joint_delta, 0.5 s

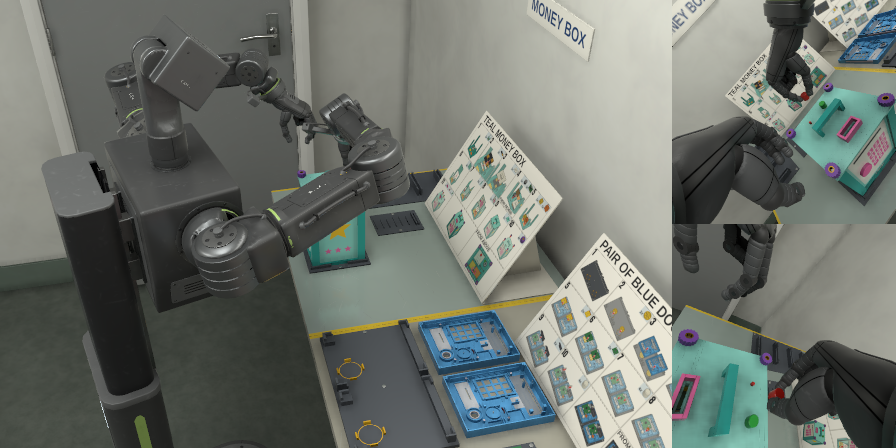R joints 100 -4 -99 79 75 -54 47, 503 206 237, 1 0 -100, 71 71 0, 3, tips 14 28 104, 14 49 105, 6 38 53, -9 35 47, -18 35 43. L joints 118 92 -109 124 92 -61 5, 431 332 264, 0 -1 -100, -88 48 -1, 30, tips 13 -18 104, 20 -60 105, 5 -60 105, -8 -34 56, -18 -33 50. Torso joints 740. Base. Camera -170 -1081 1092, 36 73 -58, 89 -45 -2

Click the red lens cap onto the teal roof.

R500503500504499500501497t501513496i502488496m500499501r500500500l501500500 L500499500502498499503500t500500500m500499500r500500500l500500500 B507528500
